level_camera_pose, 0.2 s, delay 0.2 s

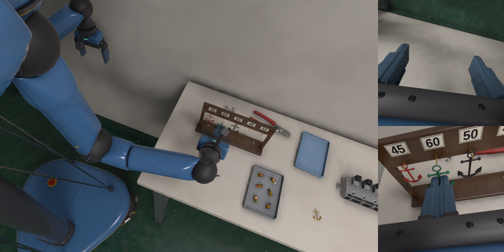R 184 794 464, 33 43 84, 93 0 -36, 2. L -311 825 810, 0 100 0, -95 0 30, 94. Base. Camera 898, 8 85 51, 100 -10 0
R546698366533543584593500464002 L422706453500600500405500530094 B500500500

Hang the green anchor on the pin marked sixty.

R546699367533542584593500464000
